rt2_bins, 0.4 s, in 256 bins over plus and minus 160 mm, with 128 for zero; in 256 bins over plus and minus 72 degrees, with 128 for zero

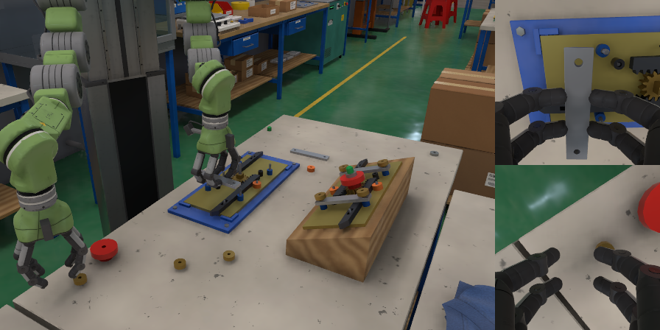R 592 -430 52, 0 0 -100, 10 99 0, 35, tips 19 -26 146, 18 25 146, -18 25 146, -18 -26 146. L 515 -23 74, 0 0 -100, -35 94 0, 19, tips 18 18 130, 18 -17 130, -18 -17 130, -18 18 130. Base. Camera 1317 -522 598, -72 53 -45, 59 81 0

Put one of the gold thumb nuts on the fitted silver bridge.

0 128 128 128 128 128 128 185 128 128 128 128 128 128 128 128 128 128 128 128 128 128 128 128 128 128 247 128 128 128 128 128 128 128 128 128 128 128 128 115 127 135
